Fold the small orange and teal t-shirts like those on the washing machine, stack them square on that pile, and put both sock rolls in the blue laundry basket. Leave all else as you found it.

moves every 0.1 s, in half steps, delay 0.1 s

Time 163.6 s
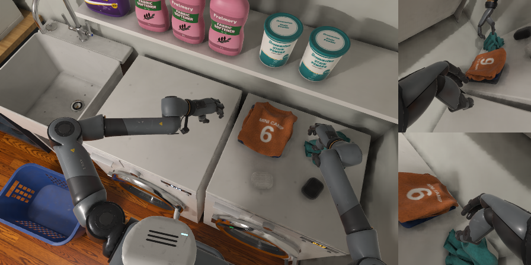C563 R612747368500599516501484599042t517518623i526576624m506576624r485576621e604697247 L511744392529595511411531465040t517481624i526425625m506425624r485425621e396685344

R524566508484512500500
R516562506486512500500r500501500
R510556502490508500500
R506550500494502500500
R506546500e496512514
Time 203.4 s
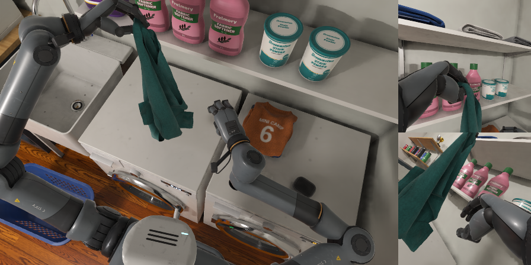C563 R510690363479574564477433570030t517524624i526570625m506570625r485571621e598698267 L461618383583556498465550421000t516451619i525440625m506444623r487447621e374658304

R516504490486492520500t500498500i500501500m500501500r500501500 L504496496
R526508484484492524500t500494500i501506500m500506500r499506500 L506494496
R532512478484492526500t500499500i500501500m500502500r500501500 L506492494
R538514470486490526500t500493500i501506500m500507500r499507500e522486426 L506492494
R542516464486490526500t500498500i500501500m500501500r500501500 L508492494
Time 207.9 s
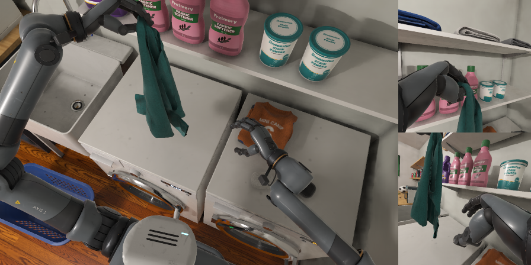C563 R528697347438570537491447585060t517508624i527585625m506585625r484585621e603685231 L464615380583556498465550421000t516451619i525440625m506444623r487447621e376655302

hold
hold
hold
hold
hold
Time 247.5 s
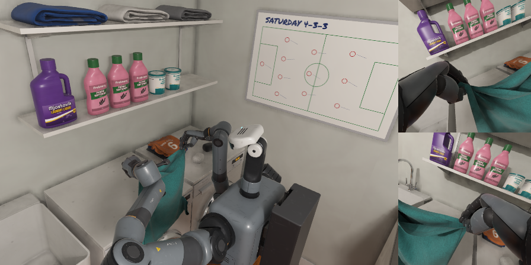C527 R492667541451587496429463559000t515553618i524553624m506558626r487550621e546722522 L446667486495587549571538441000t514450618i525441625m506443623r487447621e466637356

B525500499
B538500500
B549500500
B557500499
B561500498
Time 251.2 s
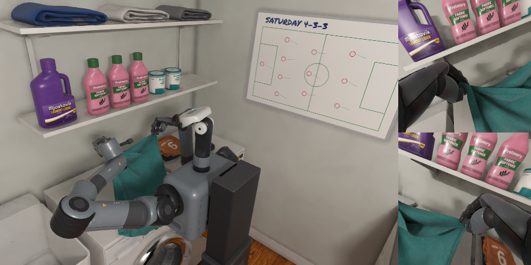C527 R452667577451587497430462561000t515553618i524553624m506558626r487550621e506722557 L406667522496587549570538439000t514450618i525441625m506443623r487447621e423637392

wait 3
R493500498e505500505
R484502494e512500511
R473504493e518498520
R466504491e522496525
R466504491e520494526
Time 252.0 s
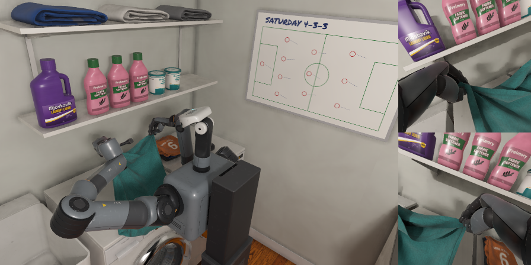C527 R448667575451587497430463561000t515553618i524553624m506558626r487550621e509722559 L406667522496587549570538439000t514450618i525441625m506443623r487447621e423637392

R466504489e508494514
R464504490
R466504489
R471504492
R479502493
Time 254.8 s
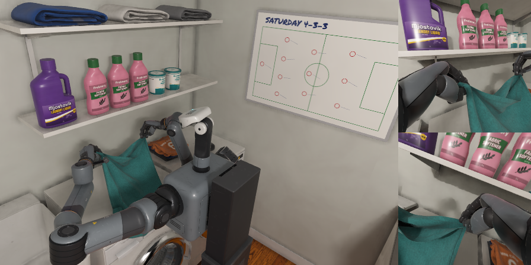C527 R438673577451587497430462560000t515553618i524553624m506558626r487550621e513723561 L396673523519565574558553438000t514450618i525441625m506443624r487447621e420657385

R495520520 L483514513485484504500
R493522519 L481516512487484504500
R490522515 L481520512487486504500
R485526521500498500500 L480528516483486505500
R482536530 L476536526477482507500
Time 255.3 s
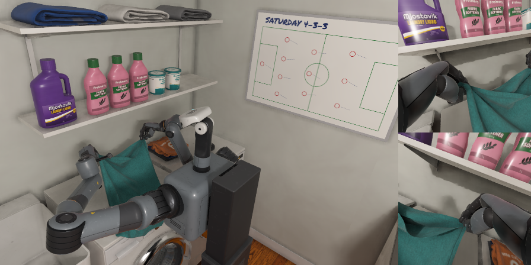C527 R435680583451587497429462560000t515553618i524553624m506558626r487550621e518726560 L390679527506576564565546439000t514450618i525441625m506443624r487447621e415653392

R479544537 L472542533475480507500
R477548538 L469546536474480505500e452544564
R473550535499500498500 L468550534478484504500e460542563
R468556534499500496500 L466554535488490501500e470542554
R464560533499500496500 L462562536494496500500
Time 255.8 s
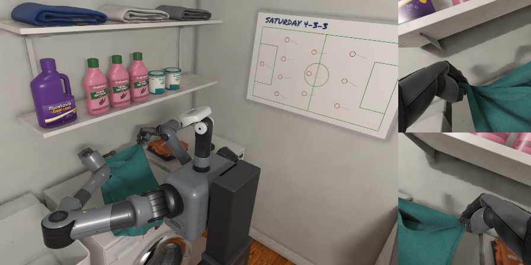C527 R429692592452588496428464559000t515553618i524553624m506558626r487550621e521728558 L383691535496588548571536440000t514450618i525441625m506443624r487447621e405663405

R460566534499502496500 L459566537496498499500
R457572537500502494500 L457570537495498497500
R457572539500502494500 L457570539495498497500
R455570540498502494500 L455570540495498497500
R455566540498502494500 L455566540495500497500
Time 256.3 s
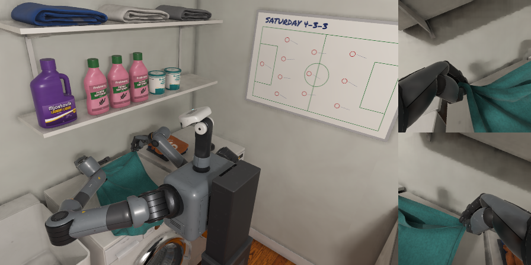C527 R417712603458591495427469561000t515553618i524553624m506558626r487550621e520728557 L370712547497590543573531439000t514450618i525441625m506443624r487447621e399677420

R453562540498502492500 L453564540493500496500e493522554
R453560538497502490500 L451560539492498494500e492514560
R451560539495500491500 L451556539492498494500
R449560540495500491500 L449558542490498495500
R461544532498502492500 L459542532493498496500
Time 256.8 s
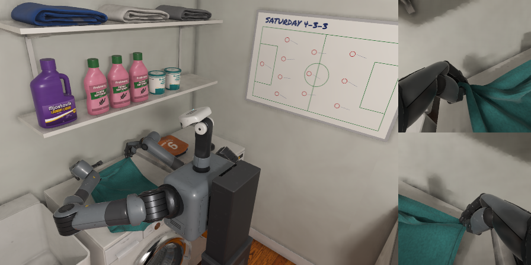C527 R405728613465593492425477562000t515553618i524553624m506558626r487550621e514724560 L359728556502593536575523437000t514450618i525441625m506443624r487447621e398682433

R482518516 L482518516
L496500501
R503494497
R501498498 L499496496
hold
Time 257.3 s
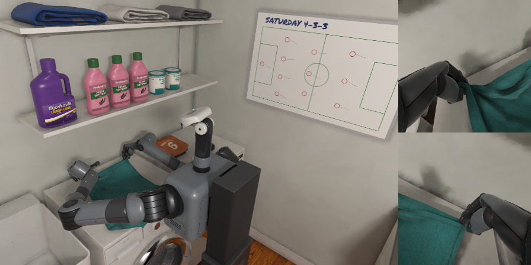C527 R402732615467594492425479563000t515553618i524553624m506558626r487550621e509720562 L355732559503594533575520437000t514450618i525441625m506443624r487447621e398683441

L498502501
R501500502
L502498499
hold
hold
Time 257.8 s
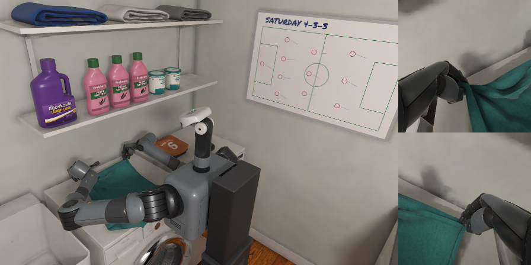C527 R402732616467594492425479563000t515553618i524553624m506558626r487550621e509720562 L355732559502594533575520437000t514450618i525441625m506443624r487447621e398683441

R493506506498500499500 L491508507499500498500
R485514513495500497500 L482516511498500494500
R476522519493498498500 L473524516498500492500
R472528525491498496500 L468528520499500490500
R470532525489500497500 L466532520499500490500
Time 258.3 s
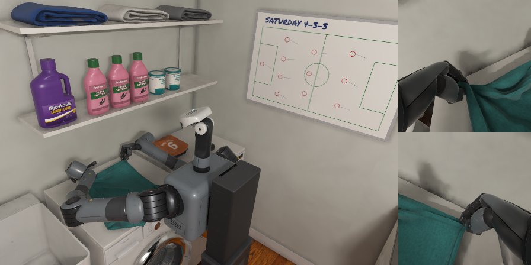C527 R398736619469594487424484563000t515553618i524553624m506558626r487550621e506717563 L351736562507594532576516437000t514450618i525441625m506443624r487447621e398683445

R471532523491500498500 L468530520500500492500
R476528517494500500500 L475528515500500494500
R482520511496500501500 L482518511501500496500
R491510507498500501500 L491510505501500498500
hold
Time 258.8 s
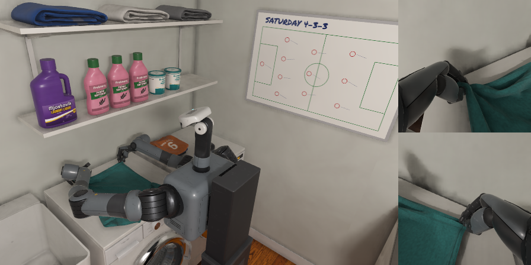C527 R391743624471594480423489563000t515553618i524553624m506558626r487550621e497708566 L344743566514594532577511437000t514450618i525441625m506443624r487447621e401685457

hold
hold
hold
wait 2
R499500498 L499500498
hold
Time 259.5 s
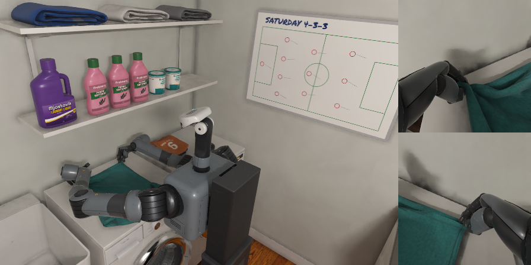C527 R391743624471594480423489563000t515553618i524553624m506558626r487550621e497707566 L344743566514593533577511437000t514450618i525441625m506443624r487447621e401685458

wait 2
L500500500t506482491i498520492
R500500500 Lt504494498i499513496m500505499r500498500
L500502500t503511504i500502499m500499500r499493500
Lt503517505i500499500m500497501r499493500
L499502498t503520504i500497499m500495500r499493500
Lt502517502i501494500m500494500r499494500
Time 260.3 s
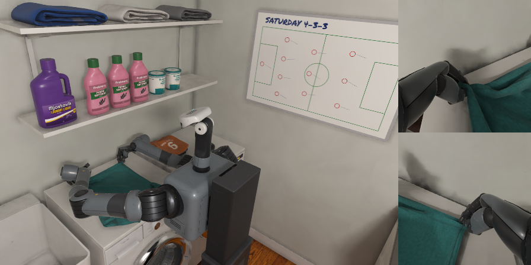C527 R391744624471594480423489563000t515553618i524553624m506558626r487550621e497707566 L344744566514593533577511437000t516458622i525441624m506442624r486442621e401685458

L497500497t500507501m500496500
L497500497t499505500i501494500m500494500r499494500
L496498495t499502500m500495500
L496498495t500505500i501494500m500494500r499494500
L493494491t500503500i500496500e496488495
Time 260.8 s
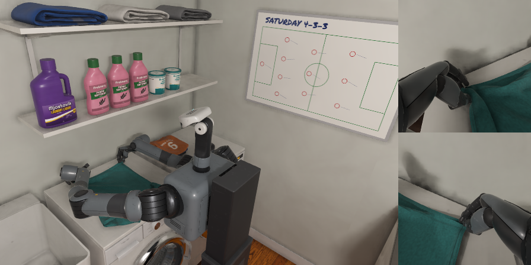C527 R391744624471594480423489563000t515553618i524553624m506558626r487550621e497707566 L343744565514593533577511437024t517474624i525433624m506433624r486433621e401685457

L490486486t500506500i501494500m500494500r499494500
L489474482t500504500m500496500r500496500
L491468482500502500500t500507500i501494500m500493500r499494500
L502458477499508502500
L517448466496520507500m500497500
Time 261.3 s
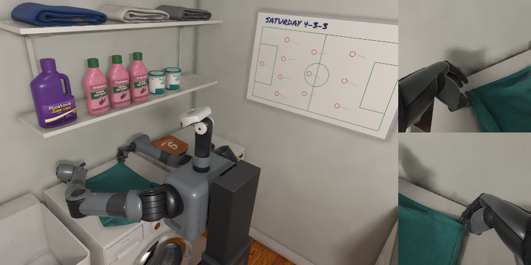C527 R391744623471594480423489563000t515553618i524553624m506558626r487550621e497707566 L341739562514593533576511436039t517480624i526426624m506426624r485426621e399682454

L535440457495528510500
R499498498 L550440448496530509500
L559446446496530509500
L563456451496532509500
L565468457498532509500e506466434
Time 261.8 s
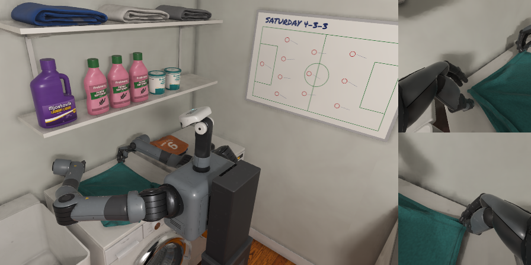C527 R391744623471594480423489563000t515553618i524553624m506558626r487550621e497707566 L352723548512596526556515419045t517484624i526423624m506422624r485423621e397672432

R502500501 L569472459499532511500
R502500501 L574474462499530511500
L577478465498530509500
L582482466500530508500
L586486467501530510500
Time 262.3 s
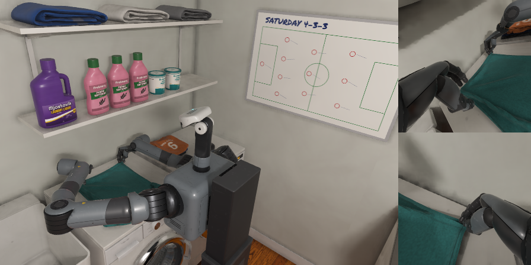C527 R391744623471594480423489563000t515553618i524553624m506558626r487550621e497707566 L369716539509597523532519407045t517484624i526423624m506422624r485423621e399666419

L581490471498528509500
L569494478498522507500
L546500487499514504500
L520502496
L504500501
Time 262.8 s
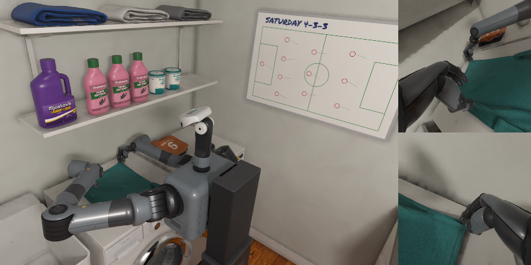C527 R391743623470594480423489563000t515553618i524553624m506558626r487550621e497707566 L388714532506597521510521403045t517484624i526423624m506422624r485423621e402662410

hold
hold
hold
hold
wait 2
Re507498509
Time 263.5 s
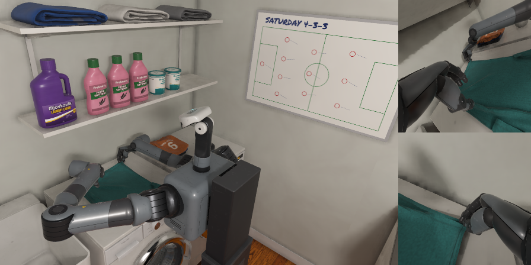C527 R391744624471594480423489563000t515553618i524553624m506558626r487550621e497707566 L388714532506597521510521403045t517484624i526423624m506422624r485423621e402662410

R500498500e517492524 L502498499
Re526488534
Re527482538
R500500500e525478537
Re523474535
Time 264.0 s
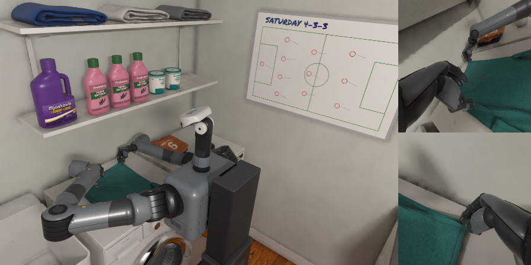C527 R391743624471594481423489563000t515553618i524553623m506558626r487550621e501704572 L388714532506597521510521403045t517484624i526423624m506422624r485423621e402661410

R501502498e520470534 L500500500e501494502
Re518464532
Re513462530
Re510460526
Re505458524
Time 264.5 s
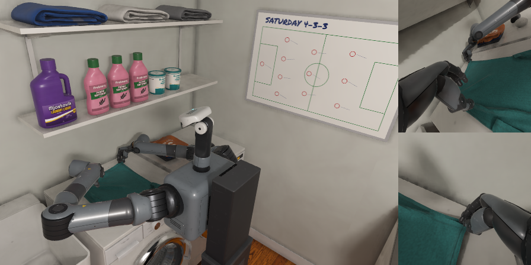C527 R391744623470594481423489563000t515553618i524553623m506558626r487550621e507696581 L388714532506597521509521403045t517484624i526423624m506422624r485423621e402661410

R501500502e502454520
Re499450517
R502500499e496452514
Re492454509
R502500499499500498500e489454505
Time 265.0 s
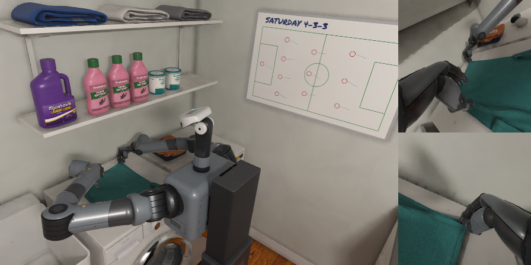C527 R391744623470593481423489563000t515553618i524553623m506558626r487550621e507683586 L388714532506597521510521403045t517484624i526423624m506422624r485423621e402661410

Re486454502
Re485456498
R500498500e477454494
Re476456490
Re473458487
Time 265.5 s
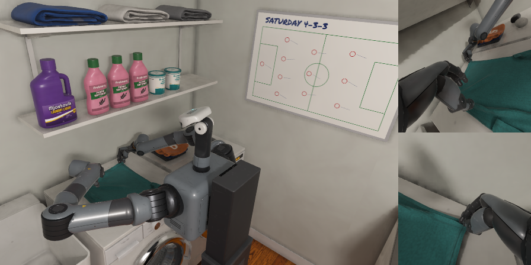C527 R391744623471594480423489563000t515553618i524553623m506558626r487550621e503671586 L388714532506597521510521403045t517484624i526423624m506422624r485423621e402661410

R500500500e473464487
R501500502e480474487 Le501498502
R502500501
hold
hold
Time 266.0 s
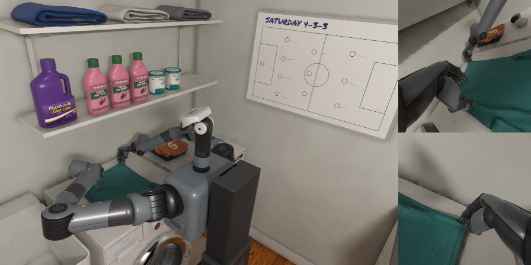C527 R391744623471594480423489563000t515553618i524553623m506558626r487550621e498663583 L388714532506597521510521403045t517484624i526423624m506422624r485423621e402661410

hold
hold
L518502505500506500500
R498500499 L539502512501512502500
R500500500 L562504522501520504500
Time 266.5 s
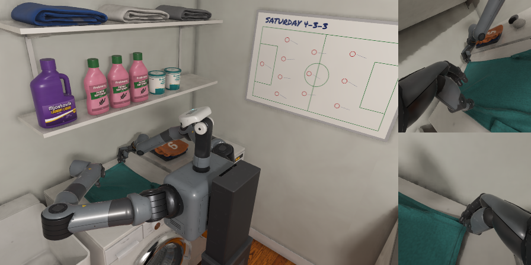C527 R391743623471594480423489563000t515553618i524553623m506558626r487550621e498663583 L391714532507597521507521402045t517484624i526423624m506422624r485423621e402661410

L576506526502524506500
L581508529500524506500
L579510529499524504500
L577512530501526504500
L575512530501524504500
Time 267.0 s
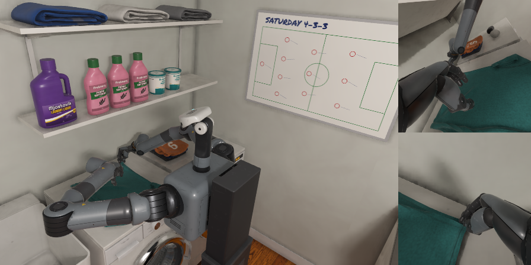C527 R391744624471594480423489563000t515553618i524553623m506558626r487550621e498663583 L413716541507598520482521404045t517484624i526423624m506422624r485423621e399666419

L576514532501524504500
L574514533499524504500e490518551
L572516533499522504500e491514557
L573518535499520502500
L573522537496520501500
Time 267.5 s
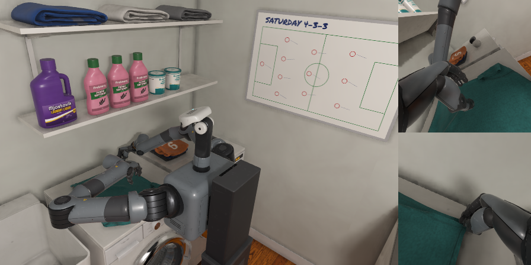C527 R391744623471594480423489563000t515553618i524553623m506558626r487550621e497663583 L431720549507598518463520409045t517484624i526423624m506422624r485423621e397670430

L571522538496520501500
L569526538497520503500
L567528539499520502500
L569530538498520501500
L565530540498518501500
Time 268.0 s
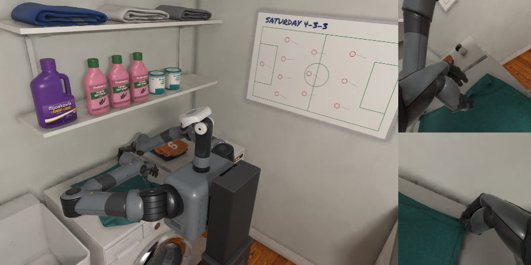C527 R391744624471594480423489563000t515553618i524553623m506558626r487550621e498663583 L451727559509599513446516418045t517484624i526423624m506422624r485423621e397676449

L556526534499516502500e518510563
L541520526499512502500e516504548
L520510513
R499500498
hold
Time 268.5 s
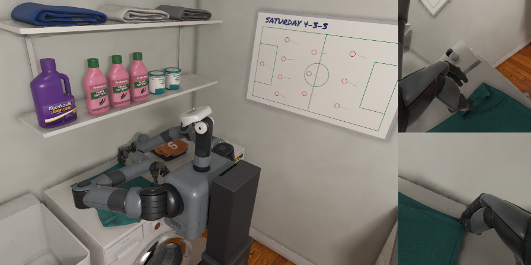C527 R391744624471594480423489563000t515553618i524553623m506558626r487550621e497663583 L462733566508599511437514424045t517484624i526423624m506422624r485423621e401679463

hold
hold
hold
L511508503496498501500t500499500m500501500
L524518505495494504500t500498500i500501500m500502500r500501500
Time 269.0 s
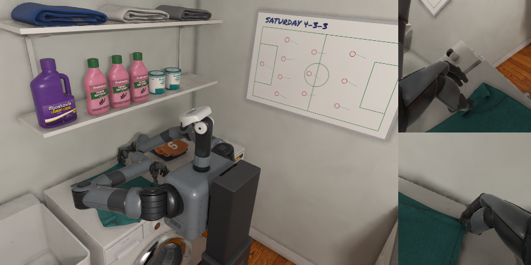C527 R391744623471594480423489563000t515553618i524553623m506558626r487550621e497663583 L462733566508599511437514423045t517484624i526423624m506422624r485423621e401679463

L532530510493492506500t500495499m500501500
L534540509491490507500t500498500m500502500r500502500
L527546507490492507500t500497500i500501500m500501500
L518546503491494507500t500494500i500503500m500502500
L508540500493496506500t500501500i500501500m500501500
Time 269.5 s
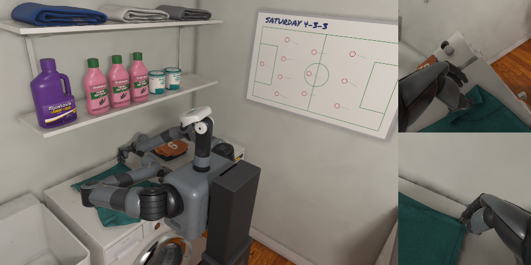C527 R391744624471594480423489563000t515553618i524553623m506558626r487550621e497663583 L469743567502600503442504418039t517480623i526424624m506425624r485424621e406683470

L504532499m500500501
L502518499498500501500m500499500
hold
L499500498
L500500500
hold
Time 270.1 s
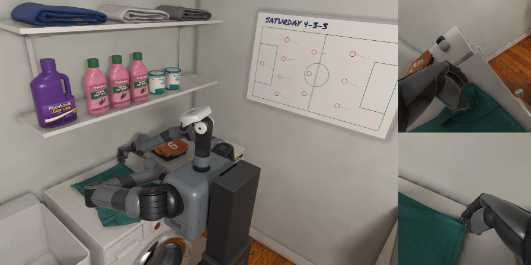C527 R391744623471594480423489563000t515553618i524553623m506558626r487550621e497663583 L470748567500600500443500418040t517481623i526425624m506425624r485425621e408686473

L500500500t500501500
Li500499500r500503500
L500502500t500495500i500502500m500501500r500505500
L500504500t500499500i500500501r500501500
Lt500496500i500504500m500505500r500502500
Lt501494500m500502500r500503500
Lt502482496i499510498m500505499
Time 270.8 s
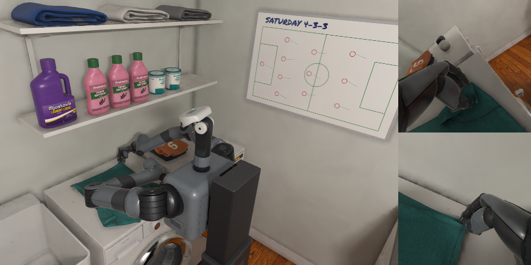C527 R391744623471594480423489563000t515553618i524553623m506558626r487550621e497663583 L470748567500600500443500418035t516479623i526427625m506427624r485428621e408686473

Lt500499500i500502500m500501500r500501500
Lr500499500
Lt499507502r500501500
Lt500497500i500502500m500501500r500505500
Lt501489498i499506499m500503499
